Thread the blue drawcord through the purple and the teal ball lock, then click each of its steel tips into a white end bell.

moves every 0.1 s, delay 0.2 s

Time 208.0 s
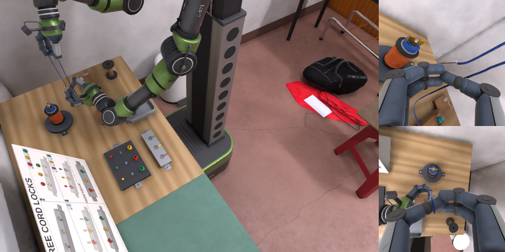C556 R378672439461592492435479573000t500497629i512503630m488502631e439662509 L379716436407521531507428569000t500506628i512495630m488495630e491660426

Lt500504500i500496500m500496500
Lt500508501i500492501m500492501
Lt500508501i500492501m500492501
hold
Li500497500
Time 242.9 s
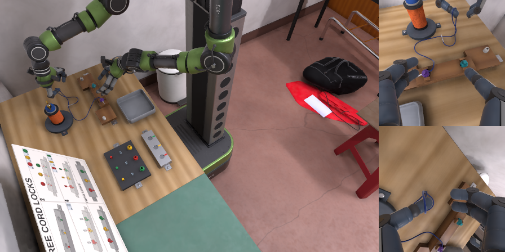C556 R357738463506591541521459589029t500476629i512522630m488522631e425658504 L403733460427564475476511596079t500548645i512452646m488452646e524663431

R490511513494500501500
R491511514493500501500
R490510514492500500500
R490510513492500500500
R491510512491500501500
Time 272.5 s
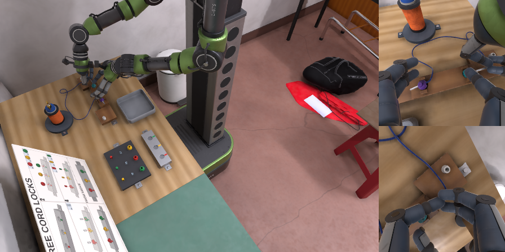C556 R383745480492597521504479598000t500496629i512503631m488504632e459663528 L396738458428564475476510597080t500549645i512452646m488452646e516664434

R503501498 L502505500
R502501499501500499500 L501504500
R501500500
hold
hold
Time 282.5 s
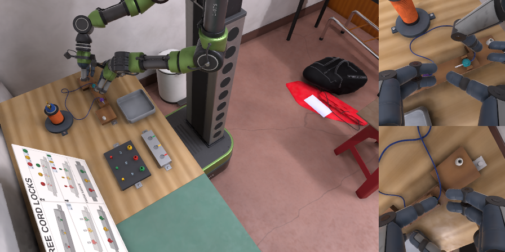C556 R385739476488599488497512599013t500484629i512514631m488514631e470662530 L400736459437576484490512599010t500513627i512486629m488486629e516664433

R500496505492481513500 L499499501501504494500t500499500
R500496505492481513500 L498499502501504494500t500500501
R500496505492481513500 L498499502501504495500t500498499i500502499m500502499
R499496504492481513500 L498499502500504495500t500501500i500500501m500500501
R499496504492481513500 L499500502500504495500t500500501i500500501
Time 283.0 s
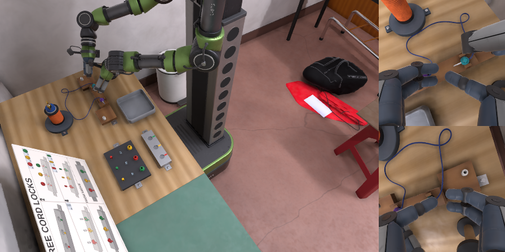C556 R385737478475592471467520592012t500485629i512514631m488514631e472661527 L399736459443581488496512599010t500513629i512487630m488487630e512664434

R499496504492481513500 L498500502500504495500i500500501m500500501
R499496505493481513500 L498500502500503494500
R499495505493481513500 L498499502500503494500
R499495505493480512500 L499499501500504494500
R499495505493480512500 L499499501501504495500
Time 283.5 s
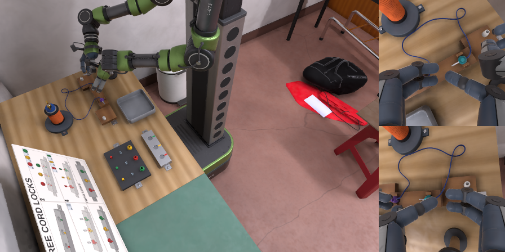C556 R384736479469583453439521577012t500485629i512514631m488514631e470662524 L398736460449585491502512599009t500513630i512487631m488487631e508663435

R499496504494480512500 L499501501501504495500
R499496504494480513500 L500501501500504495500
R499497503494480512500 L499501501500504495500
R499497502494480512500 L500501501500504494500
R500498500494480512500 L500501501500504494500
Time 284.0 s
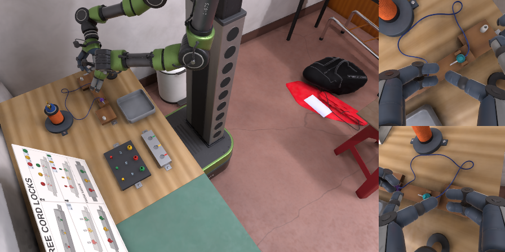C556 R383734480471572437417514554012t500485629i512514631m488514631e463663523 L397737461455589494509511599009t500513630i512487631m488488631e503663435

R500499498494480512500 L500501501500503494500
R501501497494479511500 L500501501500503495500
R501501496494479511500 L500502501501504495500
R502501495495479511500 L500502501501504495500
R501501494495479511500 L500502501501504494500
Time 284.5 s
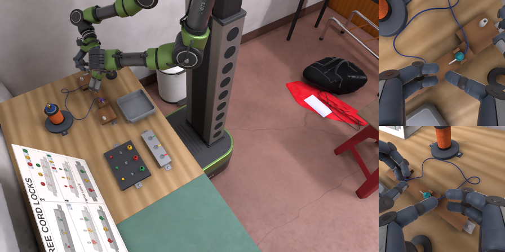C556 R383733480480561423404502526012t500485629i512514631m488514631e454664523 L397737461462592497515510598009t500513630i512487631m488488631e498662436

R501501494495479510500 L500501501500504494500
R501502494494479510500 L499501501500504495500
R501502494494478510500 L500502501500504495500
R501501494494478510500 L500501501500503495500
R501501494495478510500 L500501501500503494500
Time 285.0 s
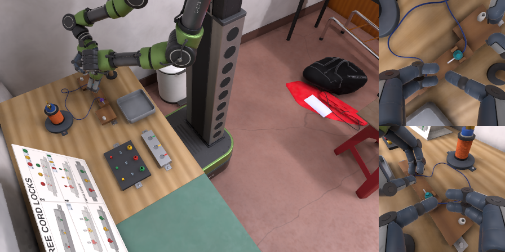C556 R383734477499551414401486494012t500485629i512514631m488514631e443663523 L396739462470595500522507597009t500513630i512487631m488488631e492660436

R501502495495479509500 L500501501500504494500
R501503496495478509500 L500501501501504494500
R501504496494478509500 L500502501501504495500
R501505497494478509500 L499501501501504495500
R501505497494478509500 L500502501500504495500
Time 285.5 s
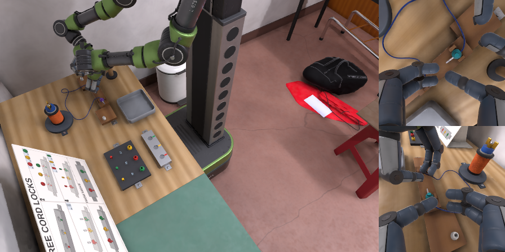C556 R384735475520545413411472465012t500485629i512514631m488514631e431661522 L396740462478597502528505596009t500513630i512487631m488488631e486659436

R501505498495479509500 L500501501500503495500
R501504497495480508500 L501501500500503495500
R501503498496484506500 L501501500500503496500
R501502498497489505500
R502501499498494503500 L501500500
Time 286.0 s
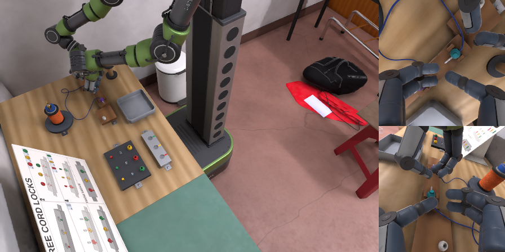C556 R384738474538541417427459446012t500485629i512514631m488514631e420658519 L396740462484599503532502595009t500513630i512487631m488488631e480656437

hold
hold
R501499500
hold
hold
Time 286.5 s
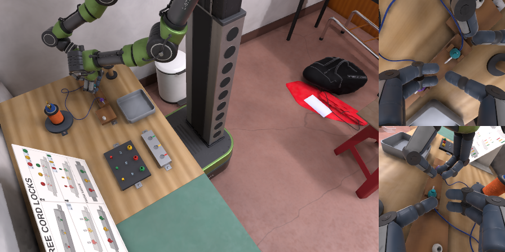C556 R384738474543540419432456441012t500485629i512514631m488514631e418657518 L396741463486599503534502594009t500513630i512487631m488488631e479656437

R503500497502500498500 L500503502500500497500
R506500493504500496500 L499506503499499494500
R510501489506500493500 L498510505498499490500
R511502486506500491500 L497512506497499489500
R510503488505500492500 L498512505498499491500
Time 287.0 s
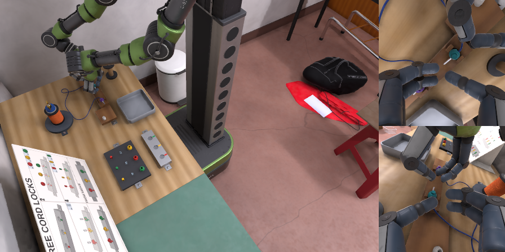C556 R386739472545542421431460440012t500485629i512514631m488514631e417657517 L395743463492600502533501594009t500513630i512487631m488488631e473653438

R507502492 L500511503
R505501496502500498500 L501508501
L502505501
hold
Lt500501500
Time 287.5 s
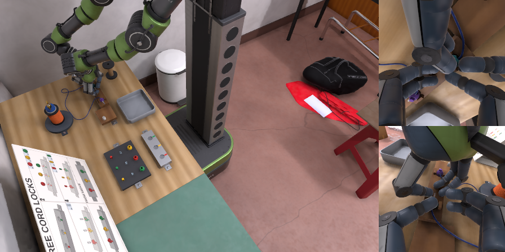C556 R388740469548542423428469438012t500485629i512514631m488514631e414655515 L394747465500600500532500595008t500513629i512487631m488488631e463647439

hold
Lt500502501
hold
R501499500
Lt500497501i500505500m500505500
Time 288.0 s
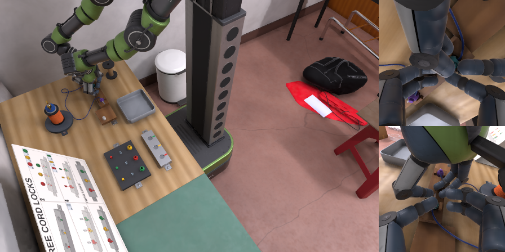C556 R388740469548542423428469438012t500485629i512514631m488514631e414655515 L394747465500600500532500595008t500513629i512488631m488488631e463647440

Lt500496501
Li500505500m500505500
Lt500496501i500505500m500505500
Li500502500m500502500
Lt500498499i500503499m500503499
Lt500495497i500505497m500505497
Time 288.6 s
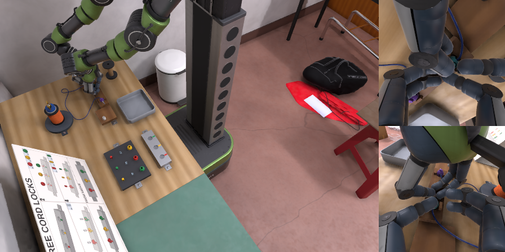C556 R388740469548542423428469438012t500485629i512514631m488514631e414655515 L394747465500600500532500595000t500507629i512494631m488494631e462647440

Lt500493495i500507496m500507496
hold
Lt500497498i500504498m500503498
Lt500499500i500502499m500501500
hold
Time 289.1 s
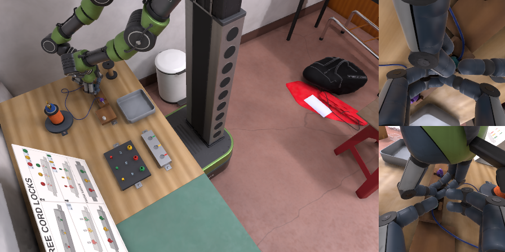C556 R388740469548542423428469438012t500485629i512514631m488514631e414655515 L394748465500600500532500595000t500504627i512496630m488497629e462647440

hold
L503499499t500499500
hold
hold
hold
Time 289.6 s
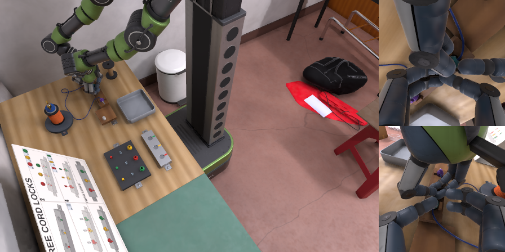C556 R388740469548542423428469438012t500485629i512514631m488514631e414655515 L395748465500600500532500595000t500505628i512496630m488497630e463647440

hold
R502500499 L502498500
R503501498 L502497500
R503501498 L502496499
R503502498
R502503498
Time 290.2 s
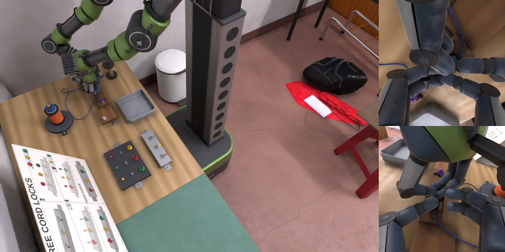C556 R388740468548542423428469438012t500485629i512514631m488514631e414655515 L395747465500600500532500595000t500505628i512496630m488497630e464647439

R502504499 L501498500
R501505499 L501498500
L502498499
R502503499 L504498496
R502502498t500498502 L506498492
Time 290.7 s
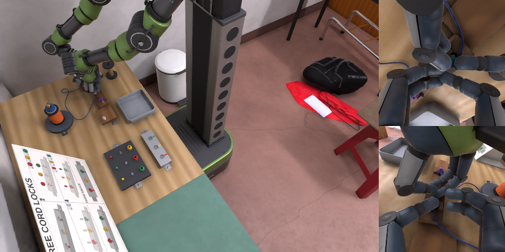C556 R388742468548542423428469438010t500487628i512514631m488514631e411654514 L395747465500600500532500595000t500505628i512496631m488497630e464648439

Rt500497502 L509497489
L511494485500499501500
Rt500496503 L511489483501498502500t500497499i500502499m500502499
R503501498500500500500 L511481481502497504500i500502499m500503499
Rt500495504 L511473480502495506500t500497498m500503498
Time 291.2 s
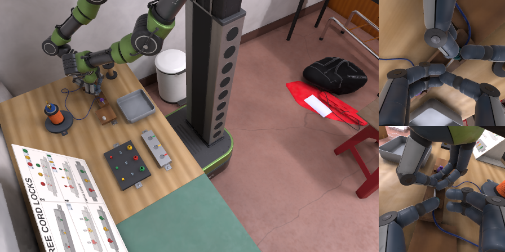C556 R388742468548542423428469438010t500487628i512514631m488514631e409653514 L397745461499600500532500595000t500505628i512497630m488497630e471652437

L512467480503494508500t500497499i500503499
L512465480503493508500m500503498
R504501498t500494504 L512464480503493509500t500497498i500503498
L511464479503493509500t500499500i500501500m500501500
Rt500494505 L511464480503493509500t500501501i500499500m500500501
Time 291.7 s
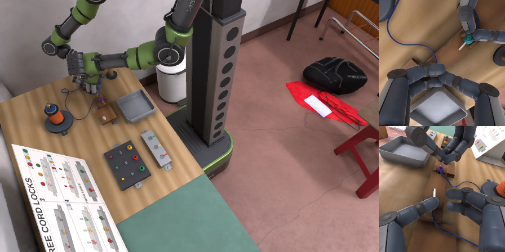C556 R388742468548542423428469438010t500487628i512514631m488514631e409653514 L401734453489599504524499597000t500504628i512497630m488497630e489660433

Rt500494505 L511464480503493508500i500499500m500501500
Rt500493505 L512464480503493508500i500500499m500500499
L512465480503492509500
L511467481504492509500
R505501498 L509472484504492510500t500499500i500501500
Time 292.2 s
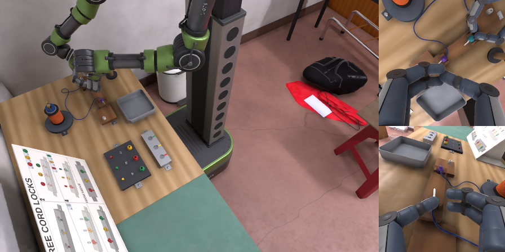C556 R388742468548542423428469438011t500486629i512514631m488514631e409653514 L405719445477597506515497599000t500505629i512496630m488496631e503663432

R504497498 L506484491505490512500m500501500
R504493498t500493505 L504496498506488515500
R503487499499500502500t500494504 L502506504506487517500
R502481501498500505500t500498501 L501511508506486518500
R503477502496500510500t500504497 L500514510507485518500
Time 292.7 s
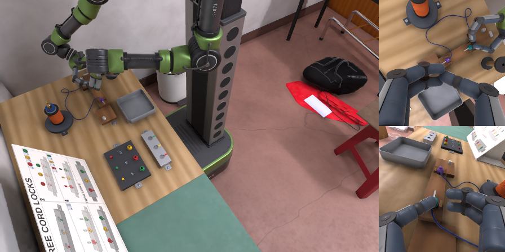C556 R388741468548542423428469438017t500480633i512514631m488514631e413655514 L407711441459591508501492600000t500505629i512496631m488496631e517664433

R505475500493500515500t500505496 L500515511507485518500
R507474497492500519500t500505497 L499516510507485519500
R508474495491500521500t500503498 L498515510507485518500
R509473494491500522500 L499514508506487516500
R510473493492500522500 L499511506504490512500
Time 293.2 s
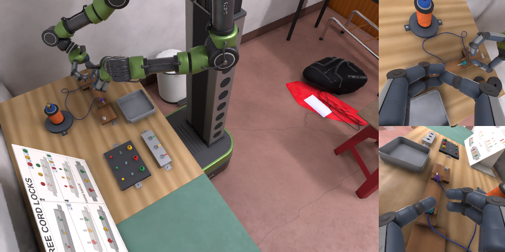C556 R389732468540545420436452440013t500484630i512514631m488514631e434662519 L406716445436577505484480597000t500505629i512496631m488496631e530663435

R514474488493500523500 L500507503502493508500
R517475482494501523500
R522476475496501523500
R525477470499501522500
R524479472501500519500
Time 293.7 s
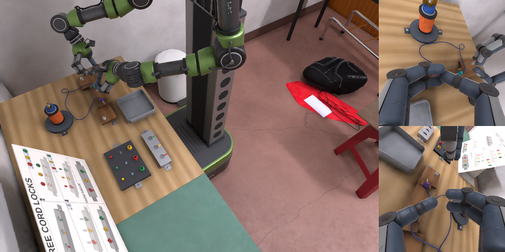C556 R394721463525548416456428446012t500485629i512514631m488514631e455664524 L405720447426567500476473593000t500505629i512496631m488496631e533662434

R519483477502500515500
R512489486501500509500
hold
hold
hold
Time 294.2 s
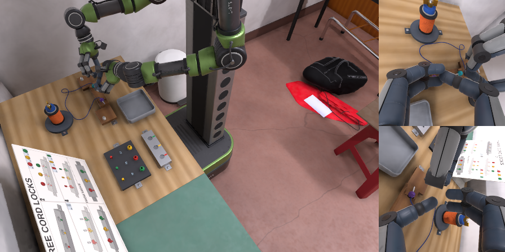C556 R401714453513553416473421445012t500485629i512514631m488514631e465662530 L405720447426567500476473593000t500505629i512496631m488496631e533662434

hold
hold
hold
R501501501 L501500501
hold
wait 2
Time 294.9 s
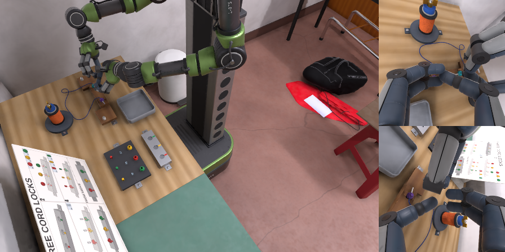C556 R401715453513553416473421445012t500485629i512514631m488514631e465662530 L405720447426567500476473593000t500505629i512496631m488496631e533662434

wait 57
R499501502500500498500 L499501502500502498500t500501500i500500499m500500499
R496504506501500496500 L498503504499504496500t500504500i500497499m500497499
R492509511501500492500 L496507506497507493500t500507501i500493500m500493500
R488514516501500489500 L495510509495510490500t500508500i500492500m500492500
R485518519501500486500 L494513511493513487500
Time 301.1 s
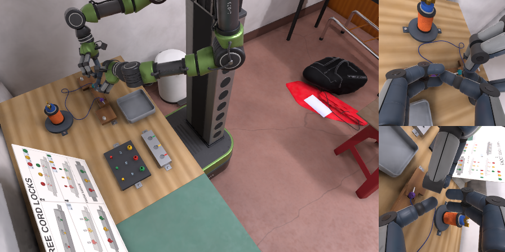C556 R400716455515553417470422445012t500485629i512514631m488514631e464663529 L404721448428570502479475594000t500508629i512493630m488493630e531662434

R483520522502500484500 L493515513493515485500t500503500
R482521523502500483500 L493515513492515485500
R482521524502500483500 L493515513492515484500
R483520524502500483500 L493515514492515484500
R483520524502500483500 L492514514492515484500
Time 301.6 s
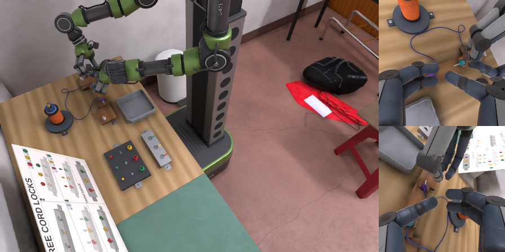C556 R393724463527550418453432444012t500485629i512514631m488514631e451664523 L401727453445583507494488599009t500513630i512488630m488487631e518664433

R483521523502500483500 L493514514493516484500
R484521521502500483500 L493515514493516485500
R487521517503500484500 L493515513493515485500
R491520512503500485500 L493515513492515485500
R496516506502500489500 L493515511493514485500
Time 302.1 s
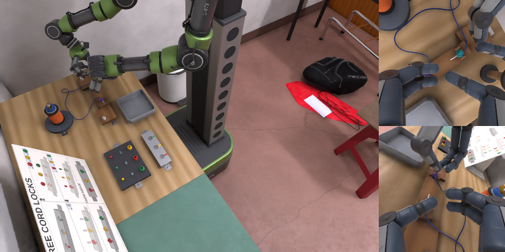C556 R386733472538544419438447442012t500485629i512514631m488514631e430661520 L398734459466594508515497599009t500514630i512487630m488487631e499662434

R500511502501500492500 L494514510493513486500
R502506500 L497511507495511489500
L499507505496508493500
L500503502498504496500
hold
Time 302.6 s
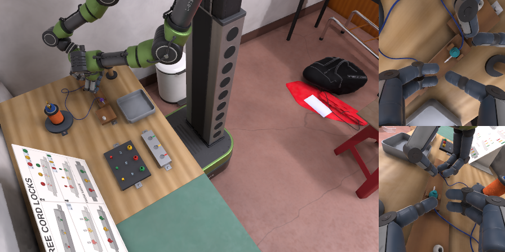C556 R385738474543540419432456442012t500485629i512514631m488514631e419657518 L396741463485599503533502594009t500514630i512487630m488487631e481657437

hold
hold
hold
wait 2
R501498499
hold
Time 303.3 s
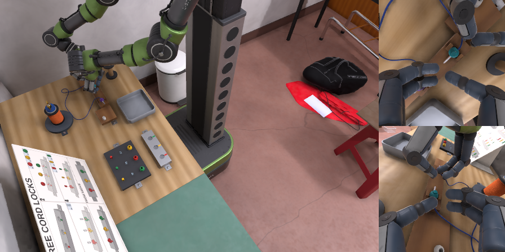C556 R385738474543540419432456441012t500485629i512514631m488514631e419657518 L396741463486599503533502594009t500514630i512487630m488487631e479656437

hold
hold
R503500496502500497500 L500503501500499497500
R505500492504500495500 L499506503499498494500
R507501487506500492500 L497510505498497491500
R509503485507500491500 L496512506497496489500
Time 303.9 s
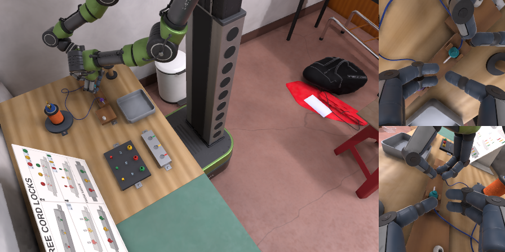C556 R385738473544541420432457441012t500485629i512514631m488514631e418657518 L396741463488599503533501594009t500514630i512487630m488487631e477655437

R508504487506500493500 L497512505498496491500
R506503492 L498510503
R504502496 L501508502
L502505501
R502499499500500500500
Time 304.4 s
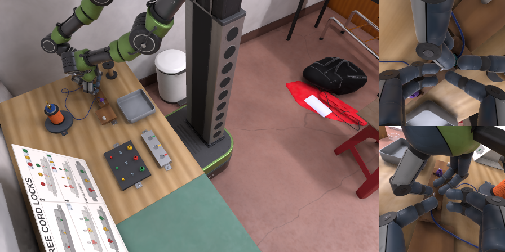C556 R388740468548542423428469438012t500485629i512514631m488514631e414655515 L394747465500600500528500596009t500514630i512487630m488487631e464648439

hold
hold
hold
Lt500496501i500505500m500505500
hold
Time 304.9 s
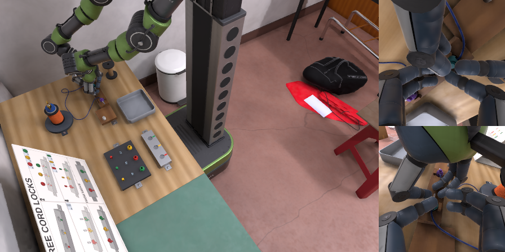C556 R388740468548542423428469438012t500485629i512514631m488514631e413655514 L394747465500600500529500596008t500513629i512487630m488487631e464647440

Lt500496500i500505500m500505500
Lt500495500i500505500m500505500
Lt500499500i500501500m500501500
L501500499t500497498i500502498m500503498
Lt500494496i500505497m500505497
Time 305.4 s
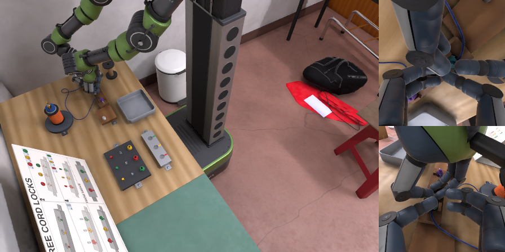C556 R388740468548542423428469438012t500485629i512514631m488514631e413655514 L395747465500600500529500596000t500507629i512494631m488493631e464647440

Lt500493496i500506497m500506497
hold
Lt500497499m500503499
Lt500499500i500502499m500501500
hold
